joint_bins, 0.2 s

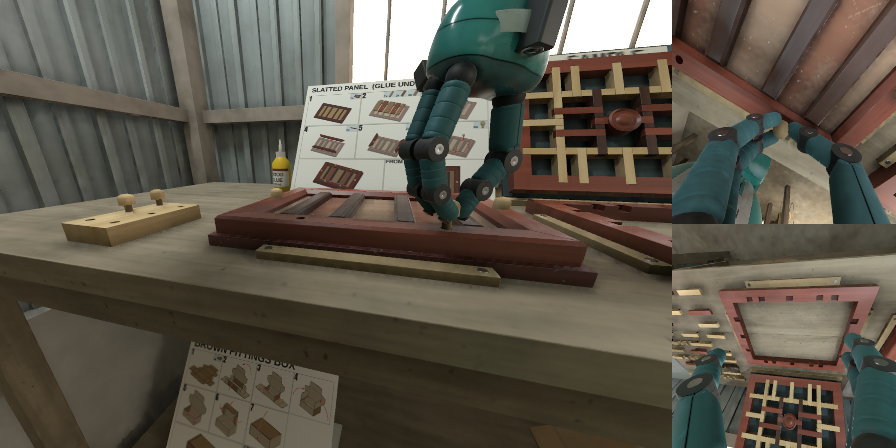R joints 126 117 -60 134 107 -102 -42, 370 -371 202, 29 -17 -94, 2 98 -17, 126, tips 0 -75 146, 12 74 147, -12 74 147. L joints 129 36 -79 105 -75 92 35, 395 -29 57, -5 10 -99, 49 -87 -11, 6, tips 0 12 145, 12 -11 146, -12 -13 147. Torso joints 350. Base. Head 14 17. Camera 181 23 96, 93 23 -30, 25 -97 0

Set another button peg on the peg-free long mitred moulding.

128 128 128 128 128 128 128 255 128 128 128 128 128 128 128 128 128 128 128 128 128 128 128 128 0 128 134 131 128 125 129 128 123 130 128 128 128 128 128 128
